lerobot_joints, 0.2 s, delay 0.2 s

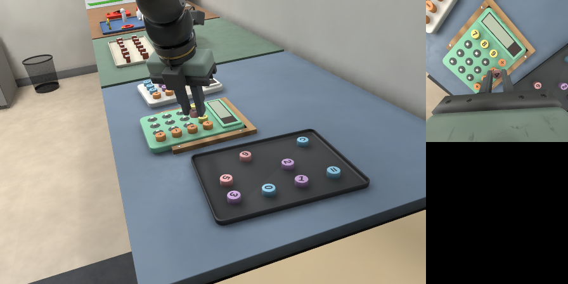R joints -55 54 -2 75 1 36 2, 449 557 71, 16 20 -97, 78 -63 0, 20. Torso joints 519. Camera 312 -73 369, 22 83 -51, 95 -31 -10
{"j1.pos": -55.1, "j2.pos": 53.8, "j3.pos": -1.9, "j4.pos": 75.0, "j5.pos": 1.2, "j6.pos": 36.3, "j7.pos": 2.0, "grip.pos": 18, "t1.pos": 518.6}

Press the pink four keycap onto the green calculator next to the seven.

{"j1.pos": -60.6, "j2.pos": 66.1, "j3.pos": -4.6, "j4.pos": 51.6, "j5.pos": 1.5, "j6.pos": 47.7, "j7.pos": 11.9, "grip.pos": 0, "t1.pos": 518.5}
